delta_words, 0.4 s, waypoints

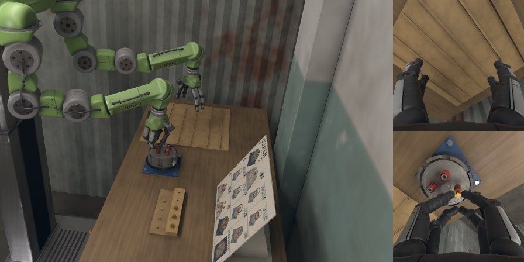R -103 875 1343, -8 100 6, -68 0 -74, 11, tips 19 -14 146, 18 13 146, -18 7 147, -18 -7 147. L 35 854 1700, 0 100 0, -64 0 77, 126, tips 18 76 146, 18 -76 146, -18 -71 147, -18 72 147. Base. Camera 975, 4 51 86, 100 -8 0

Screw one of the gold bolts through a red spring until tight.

R right 1 away 2 cw 7 close 11t500507497i500490496m500492496r500510495 L right 0t500500500i500499499m500500500r500500500 B500500500
